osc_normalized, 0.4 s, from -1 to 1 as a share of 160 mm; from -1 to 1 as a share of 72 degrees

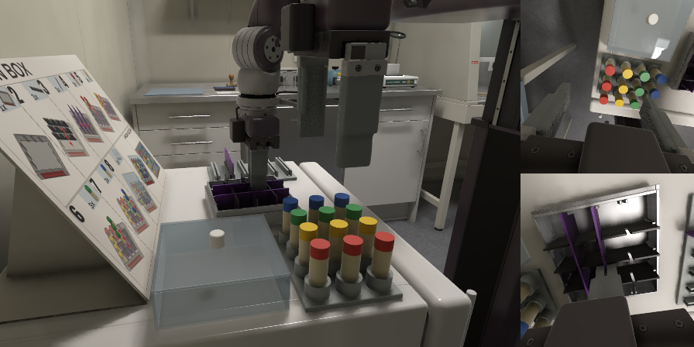R 470 43 52, 1 0 -100, 6 -100 0, 1. L 449 300 196, 0 0 -100, 0 -100 0, 94. Base. Camera 577 602 276, -18 -92 -34, -98 20 0

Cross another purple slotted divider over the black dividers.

[0.000, 0.000, -0.027, 0.000, 0.000, 0.000, 0.99, 0.000, 0.000, 0.000, 0.000, 0.000, 0.000, -1.00, 0.000, 0.000, 0.000]
